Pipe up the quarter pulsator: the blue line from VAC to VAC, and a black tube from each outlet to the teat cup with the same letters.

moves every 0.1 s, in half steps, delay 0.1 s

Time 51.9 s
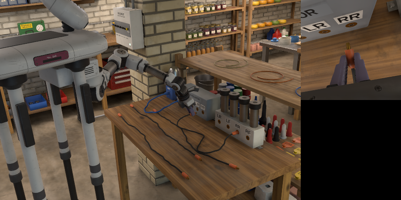C522 R551704682537591520546501411015e449618699

hold
hold
R512502501
R523502499
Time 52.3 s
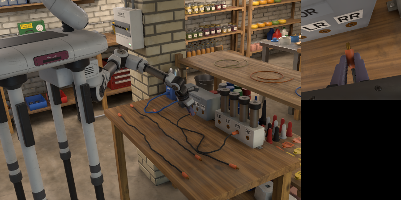C522 R551704682537591520546501411015e449618699

R533502497
R539500500
R534500503
R525500507e520504492
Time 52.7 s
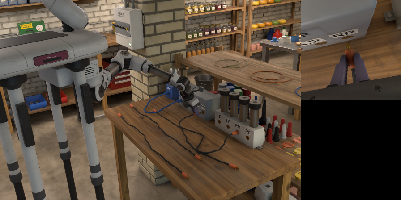C522 R558704682537591520546501411015e455620698

R519500508e516500493
R513500507
hold
hold
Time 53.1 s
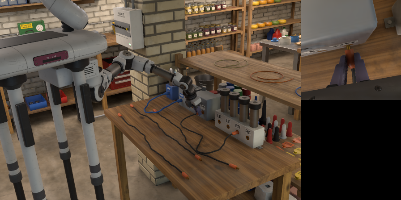C522 R561704683536591520546501411015e458621696

R515502507501502496500
R522504513503502495500
R526504514
R530504514503500495500
